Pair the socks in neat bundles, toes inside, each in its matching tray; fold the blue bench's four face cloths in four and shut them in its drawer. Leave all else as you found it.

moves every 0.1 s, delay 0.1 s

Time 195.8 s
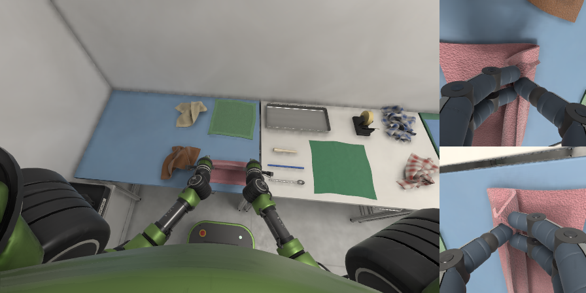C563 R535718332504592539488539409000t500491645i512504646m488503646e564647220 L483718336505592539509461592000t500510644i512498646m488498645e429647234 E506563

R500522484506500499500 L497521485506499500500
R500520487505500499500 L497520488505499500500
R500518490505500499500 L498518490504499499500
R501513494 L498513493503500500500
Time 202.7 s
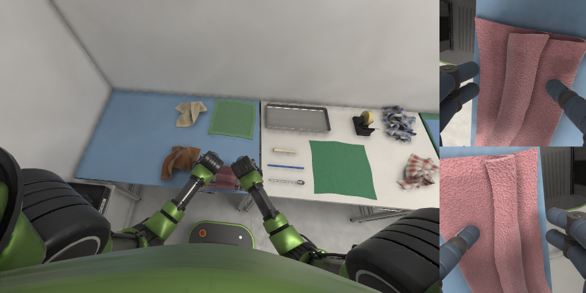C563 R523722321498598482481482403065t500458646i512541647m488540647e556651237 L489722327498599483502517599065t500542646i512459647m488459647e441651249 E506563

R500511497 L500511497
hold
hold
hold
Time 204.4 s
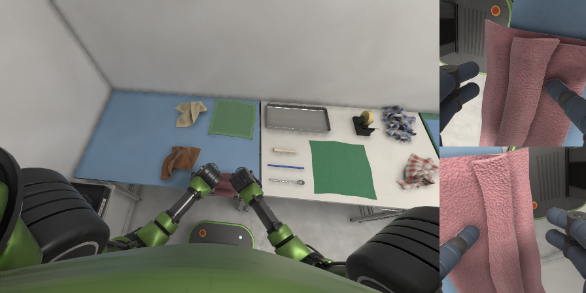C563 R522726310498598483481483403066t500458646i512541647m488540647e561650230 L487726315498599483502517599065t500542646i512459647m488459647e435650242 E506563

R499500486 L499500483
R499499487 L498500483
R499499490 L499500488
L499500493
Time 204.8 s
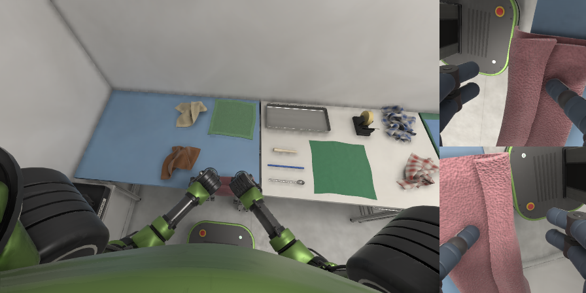C563 R521726306499598483481483403066t500458646i512541647m488540647e563649228 L487726310498599483502517599065t500542646i512459647m488459647e432649240 E506563

L500500497499500500500
hold
hold
hold
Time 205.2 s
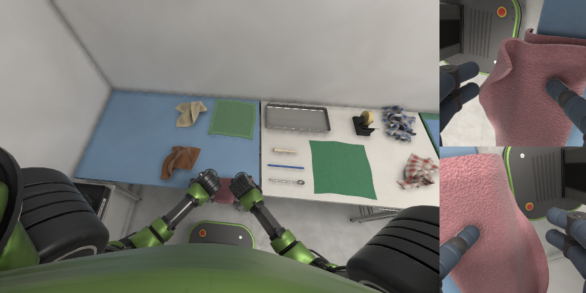C563 R521726305498598483481483403066t500458646i512541647m488540647e564649227 L487726309498598483502517598065t500542646i512459647m488459647e431649239 E506563

hold
hold
hold
hold
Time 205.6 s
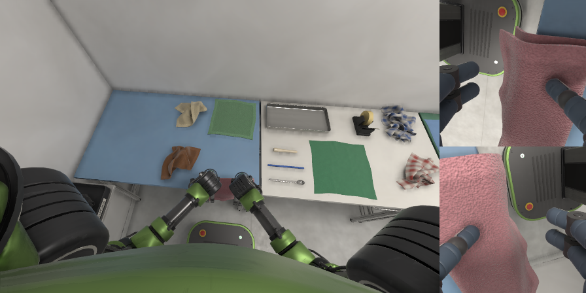C563 R521726305498598482481482403066t500458646i512541647m488540647e564649227 L487726309498598483502517598065t500542646i512459647m488459647e431649239 E506563

Lt500501500
hold
hold
hold
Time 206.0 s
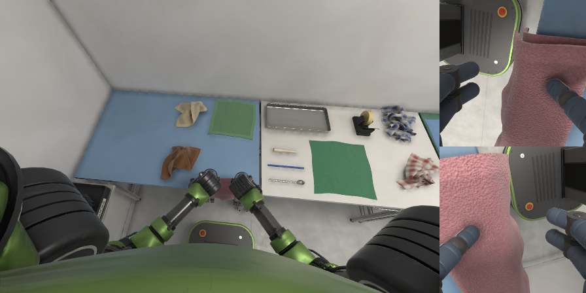C563 R521726305498598482481482403066t500458646i512541647m488540647e564649227 L487726309498598483502517598066t500542646i512459647m488459647e431649239 E506563

hold
hold
hold
hold
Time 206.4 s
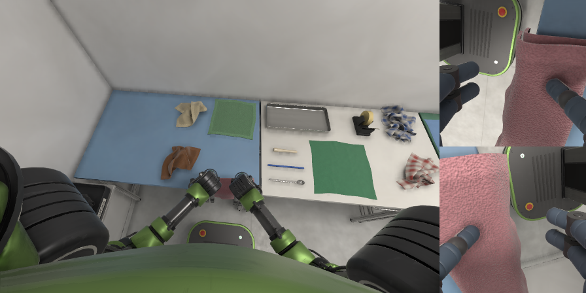C563 R521726305498598482481482403066t500458646i512541647m488540647e564649227 L487726309498598483502517598066t500542646i512459647m488459647e431649239 E506563

hold
hold
hold
hold
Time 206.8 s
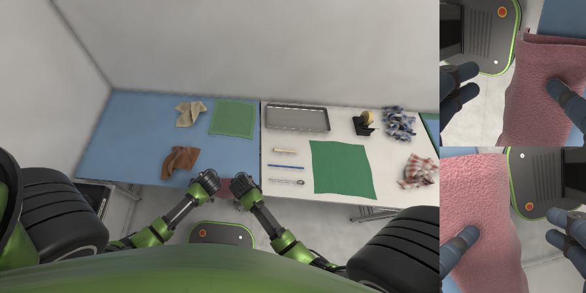C563 R521726305498598482481482403066t500458646i512541647m488540647e564649227 L487726309498598483502517598066t500542646i512459647m488459647e431649239 E506563

hold
hold
hold
hold
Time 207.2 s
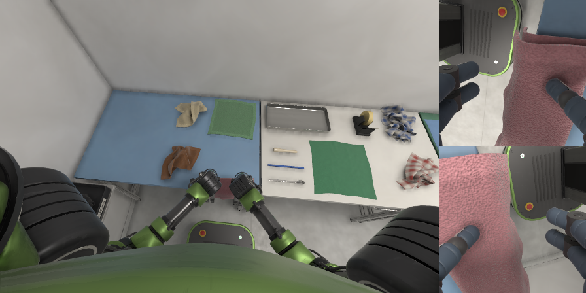C563 R521726305498598482481482403066t500458646i512541647m488540647e564649227 L487726309498598483502517598066t500542646i512459647m488459647e431649239 E506563

hold
hold
Lt500500499
hold
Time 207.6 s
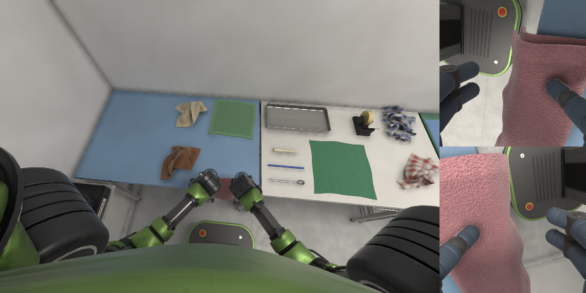C563 R521726305498598482481482403066t500458646i512541647m488540647e564649227 L487726309498598483502517598066t500542646i512459647m488459647e431649239 E506563

hold
hold
Lt500500501
hold
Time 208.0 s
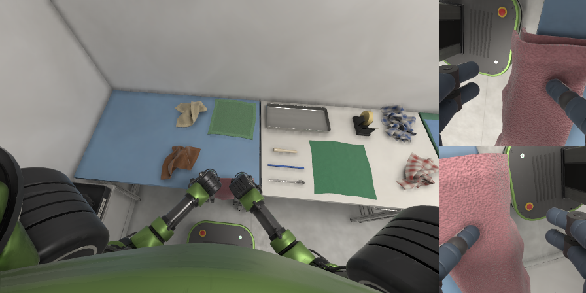C563 R521726305498598482481482403066t500458646i512541647m488540647e564649227 L487726309498598483502517598066t500542645i512459647m488459647e431649239 E506563

hold
R500502499 L500501499
R500503500 L500502499
L500502500
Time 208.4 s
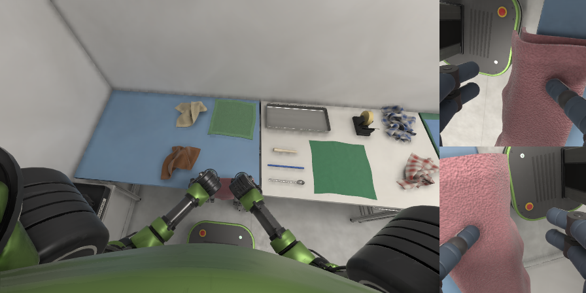C563 R521726305498598482481482403066t500458646i512541647m488540647e564649227 L487726309498598483502517598065t500542646i512459647m488459647e431649239 E506563

R500501502 L500501502
R500500504 L500501505
R501500508 L501501507
R501500511 L501500511t500501500
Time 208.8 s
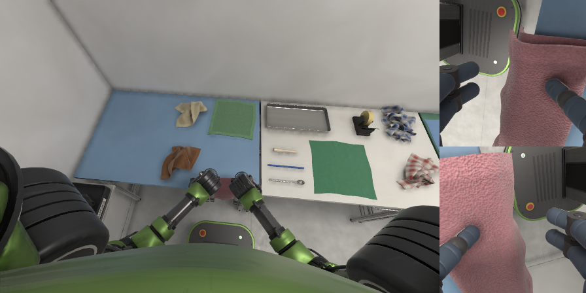C563 R521727306498598483481483403065t500458646i512541647m488540647e563649227 L487727310498598483502517598065t500541646i512459647m488459647e431649240 E506563

R502500514 L502500514
R502500517 L502500518t500502500
R502500520 L502500520
R503500523t500499500 L502500523t500502500
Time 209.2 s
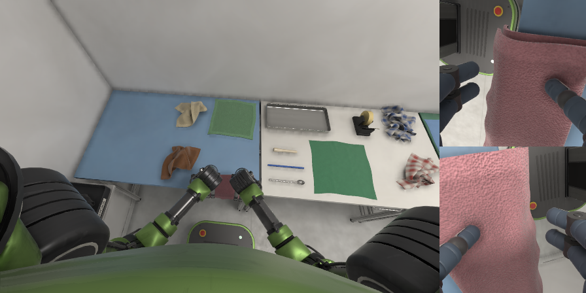C563 R522727311498598483481483403065t500458646i512541647m488540647e561650230 L488727314498598483502517598065t500541646i512459647m488459647e434649242 E506563

R503500526 L503500526t500502500
R503500530 L503500530
R503500532 L504500532t500502500
R504500535t500498500 L504500535
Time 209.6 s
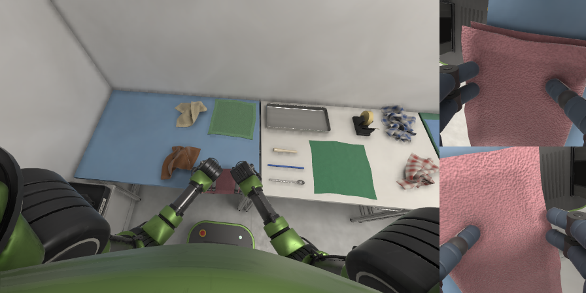C563 R523727319498598482481482403065t500459646i512541647m488540647e557650235 L488727323498598483502517598065t500542645i512459647m488459647e439650247 E506563

R504500537 L504500537
R504500540 L504500540
R505500540 L504500540
R504499530 L503500529
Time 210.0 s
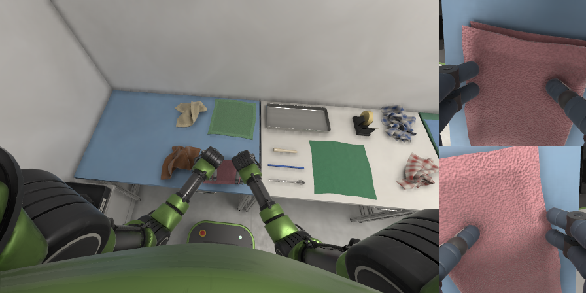C563 R524727332498598482481482403066t500458645i512541647m488540647e553651245 L490727336498598482502518598066t500542645i512459647m488459647e445651255 E506563

Lt500502500
L500500504
hold
hold
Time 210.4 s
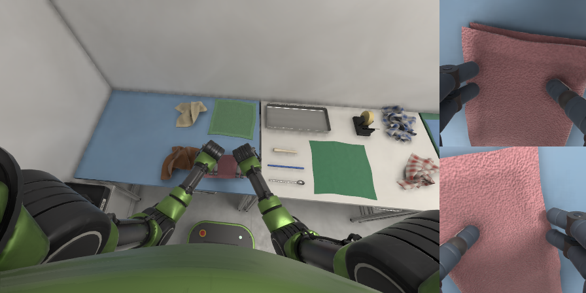C563 R525727337498598482481482403066t500458645i512541647m488540647e551650250 L490727341498598483502517598066t500542645i512459647m488459647e448650260 E506563

L500500499
R500495499t500508500i500492500m500492500 L500495500t500492500i500508500m500508500
R500485500t500512500i500488500m500488500 L500485500t500488500i500512500m500512500
R500474499t500512500i500488500m500488500 L500473499t500488500i500512500m500512500
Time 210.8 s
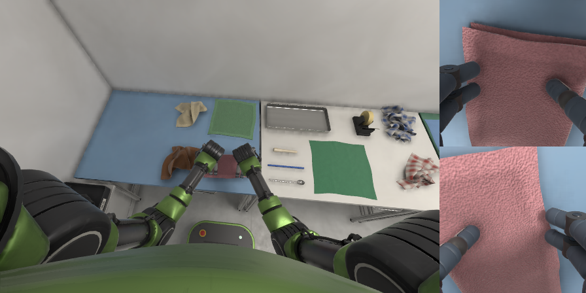C563 R525726337498598482481483403060t500460646i512538647m488537647e551650251 L490726341498598483502517598060t500540645i512462647m488462647e449650261 E506563

R499464499501500500500t500508500i500493500m500494500 L500464499501500500500t500492500i500506500m500507500
R501461503502500500500t500509498i500493498m500493498 L500460503502501500500t500492499i500507499m500507499
R504461511504499500500t500503500i500496500m500496500 L499461511504501499500t500497500i500504500m500503500
R510464522506499500500t500508498i500493499m500494499 L498464524506501499500t500493499i500506499m500506499
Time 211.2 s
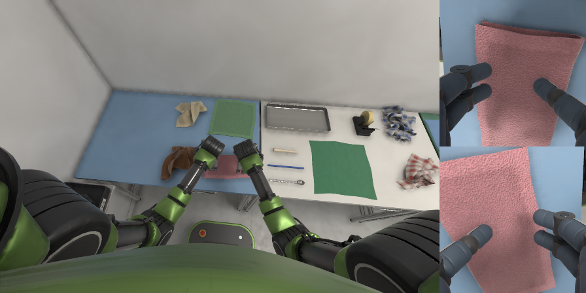C563 R525715338498599484481484403037t500473645i512527646m488527646e551650249 L490715342498599484503516599038t500528645i512473647m488473646e448650259 E506563

R515467534507499499500t500516495i500487497m500487497 L497467538507501499500t500483495i500514497m500513497
R518471545507499499500t500503500i500497500m500497500 L497470550507501499500t500496499i500503499m500503499
R521473553507499499500t500495502i500504501m500503501 L497472558507502499500t500504502i500497501m500497501
R521475558507498499500i500507502 L498474561507502499500t500509503
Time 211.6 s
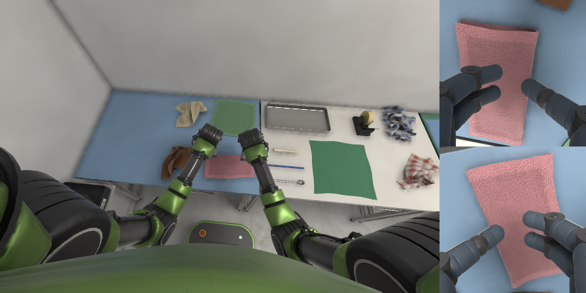C563 R530705350499600491482491402021t500482643i512519645m488519645e551650253 L490705355499600491504509600020t500518643i512481645m488481645e450650264 E506563

R520475559507498499500 L498474562507502500500
R518475557506499499500 L500475559506501500500
R515475554505499500500 L501475556505500500500
R512475551 L502475553
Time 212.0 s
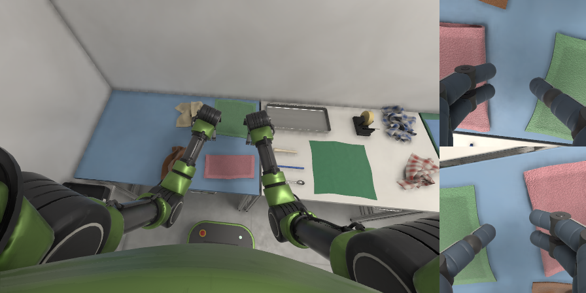C563 R536697369500600498484498401033t500474645i512525647m488524646e549647266 L489697375500600498506502600033t500526645i512475647m488475647e454647277 E506563

R511475550 L502475552
R510475551 L503476552
R509476551 L503477553
R509477552 L504477553
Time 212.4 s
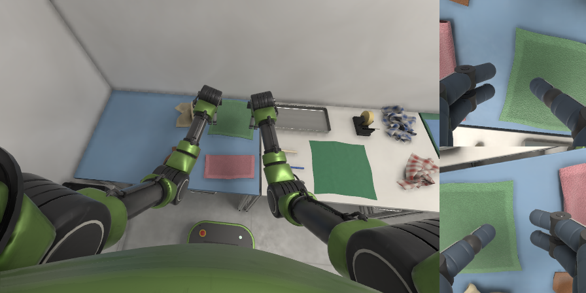C563 R540689386500600499484499401034t500474645i512525647m488525646e548642281 L490689392499600500506500600033t500526645i512475647m488475647e459641292 E506563

R509477552 L504477553
R508478550 L504479550
R506480545 L504481547
R505484539 L503484540
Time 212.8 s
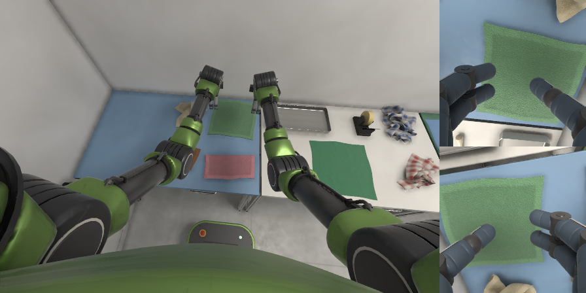C563 R542682403500600499484499401034t500474645i512525647m488525646e548632297 L492682409499600500506500600033t500526645i512475647m488475647e463630308 E506563

R504487531 L503487532
R503491521 L502491521
R502494510 L501494510
hold
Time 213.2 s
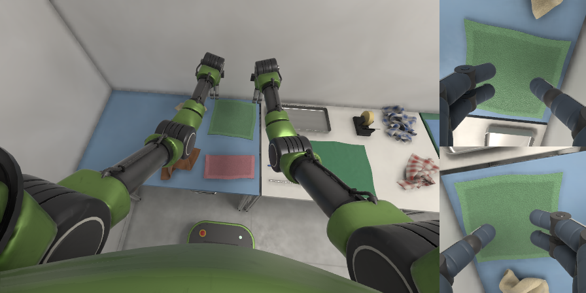C563 R544679413500600499484499401034t500474645i512525647m488525646e548622308 L493679420499600500506500600033t500526645i512475647m488475647e465620319 E506563

hold
hold
R499499499
hold
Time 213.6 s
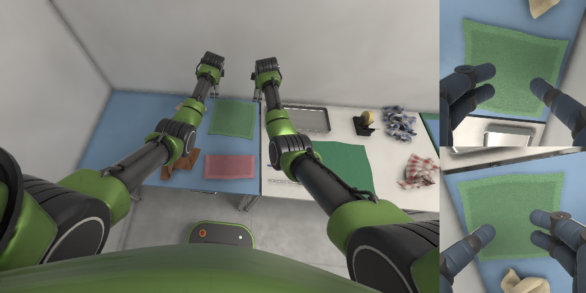C563 R544678413500600500484500401034t500474645i512525647m488525646e548621309 L493678420500600500505500600033t500526645i512475647m488475647e466619320 E506563

hold
L500499499
hold
R500500498 L500500499
R500505498e500503503 L500505498e500502503
R500512498e500510503 L499512498e500510503
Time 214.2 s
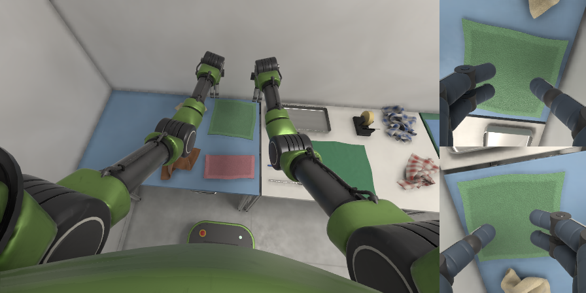C563 R544678413500600500484500401034t500474645i512525647m488525646e548621309 L493678421500600500505500600033t500526645i512475647m488475647e466618320 E506563

R500521499e500518503 L499521498e500518503
R500528499e500522503 L499527499e500522503
R500532499e500524503 L500532499e500523504
R500531499e500524503 L500531499e500524503
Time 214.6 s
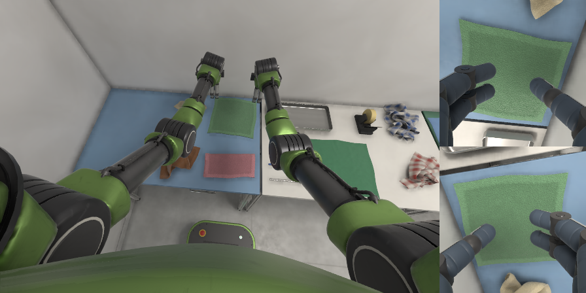C563 R544679414500600500484500401034t500474645i512525647m488525646e548621309 L493679421500600500506500600033t500526645i512475647m488475647e466618320 E506563

R500528498e500525503 L500529498e500524503
R500526498e500524503 L500526498e500524503
R500524498e500524503 L500524498e500524503
R500526499e500524503 L500526499e500524503
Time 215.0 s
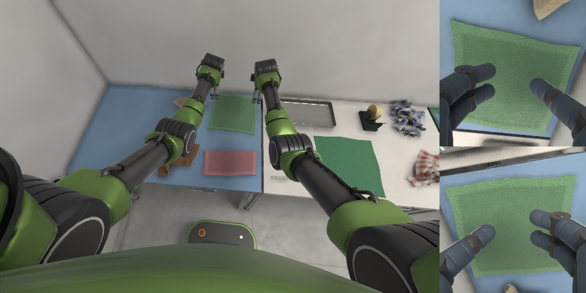C563 R544680413500600500484500401034t500474645i512525647m488525646e548621309 L493680420500600500505500600033t500526645i512475647m488475647e466618320 E506563

R500526499e500525503 L500526499e500525503
R500528499e500525503 L500528499e500525503
R500527499e500525503 L500527499e500525503
R500527498e500525503 L499527498e500525503
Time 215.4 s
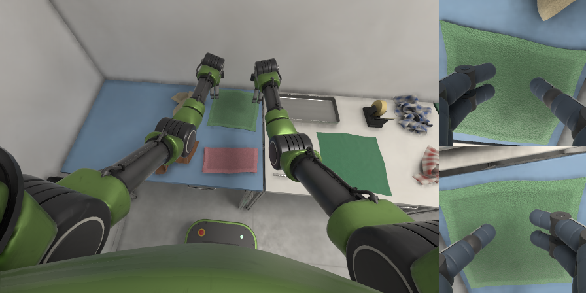C563 R544680414500600500484500401034t500474645i512525647m488525646e548621309 L493680421500600500505500600033t500526645i512475647m488475647e466618320 E506563

R500526498e500525503 L499525498e500524503
R500524498e500524502 L499523498e500524503
R500519499e500524503 L500519499e500524503
R500512499e499517503 L500513499e500517503
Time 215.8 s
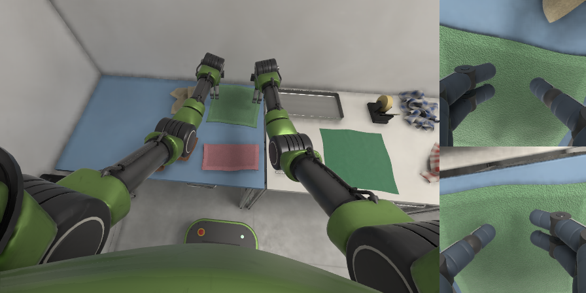C563 R544680413500600500484500401034t500474645i512525647m488525646e548621309 L493680421500600500506500600033t500526645i512475647m488475647e466618320 E506563

hold
hold
L500499498
hold
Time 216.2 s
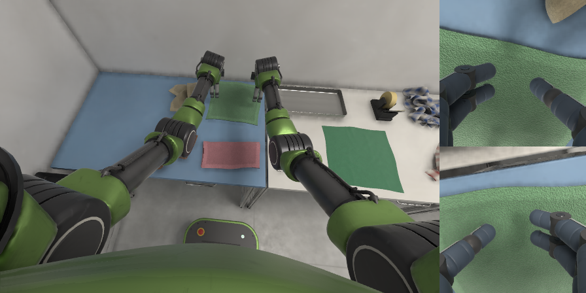C563 R544678414500600500484500401034t500474645i512525647m488525646e548621309 L493678421500600500506500600033t500526645i512475647m488475647e466618320 E506563

hold
hold
R500508500t500496500i500504500m500504500 L499508501500501500500t500504500i500496500m500496500
R501516500500499499500 L499516503
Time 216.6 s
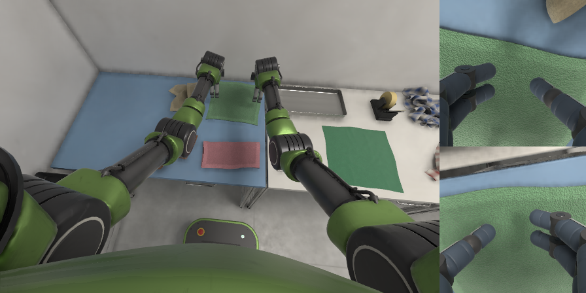C563 R544678414500600500484500401034t500474645i512525647m488525646e548621309 L493678421500600500506500600034t500526645i512475647m488475647e466618320 E506563

R502522500 L499522504
R502522500500498499500m500502500 L499522504500501499500t500502500
R502520500501498500500 L499519503
R501517500501498500500 L499517501500502499500
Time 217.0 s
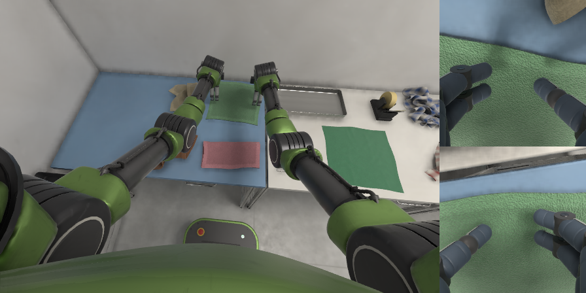C563 R545685414501600499486500401041t500470645i512528647m488529646e548620310 L493685422500600500507500600041t500530645i512471647m488471647e466615322 E506563

R500514499 L499514500
R500511499 L499511499
R500509499 L500510498
R500508499 L500508498
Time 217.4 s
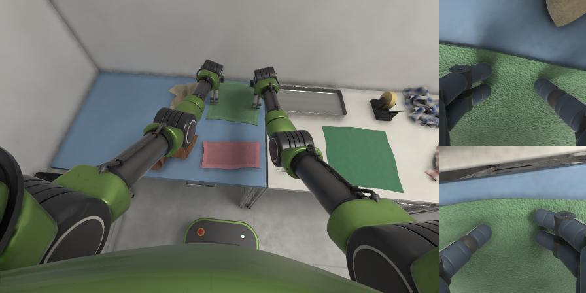C563 R545690414501600500487500401042t500470645i512529647m488529646e549619311 L493690423500600499508501600042t500530645i512471647m488471647e466612325 E506563

R500506499 L500506498
R500505498 L499504497
hold
hold
